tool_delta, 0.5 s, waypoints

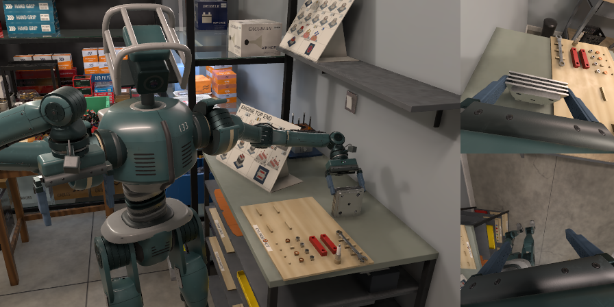R -289 424 701, 0 100 0, -82 0 -57, 110. L 451 738 1378, 13 66 -74, -98 0 -17, 110. Base. Camera 842, 0 40 92, 100 -1 0

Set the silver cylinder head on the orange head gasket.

L468499528 B500500500
